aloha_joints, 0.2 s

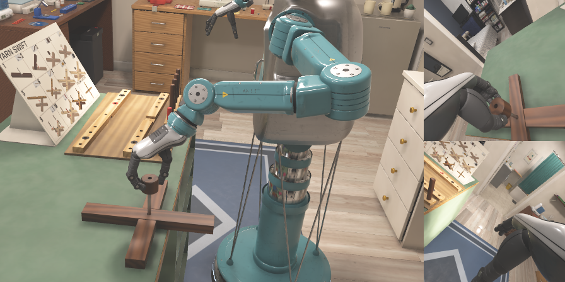R joints 46 124 -49 138 81 -34 37, 349 -419 1016, 0 0 -100, 100 0 0, 96, tips 15 -12 123, 21 106 124, 4 106 125. L joints 105 118 -110 121 51 -54 55, 325 575 914, 2 -1 -100, -79 -61 -1, 29, tips 15 -23 124, 24 -68 125, 6 -66 125. Torso joints 286. Base. Camera 75 1348 1436, 14 -88 -46, -98 -19 8
[1.834, 2.061, -1.912, 2.117, 0.886, -0.944, 0.957, 0.30, 0.015, -0.023, 0.124, 0.024, -0.068, 0.125, 0.006, -0.066, 0.125, 0.804, 2.164, -0.860, 2.414, 1.413, -0.595, 0.641, 1.00, 0.015, -0.012, 0.123, 0.021, 0.106, 0.124, 0.004, 0.106, 0.125, 0.286, 0.000, 0.000, 0.000]

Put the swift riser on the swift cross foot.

[1.856, 2.053, -1.980, 2.100, 0.840, -0.910, 0.984, 0.15, 0.017, -0.041, 0.119, 0.023, -0.057, 0.122, 0.006, -0.059, 0.122, 0.804, 2.165, -0.859, 2.414, 1.414, -0.595, 0.640, 1.00, 0.015, -0.012, 0.123, 0.021, 0.106, 0.124, 0.004, 0.106, 0.125, 0.285, 0.000, 0.000, 0.000]
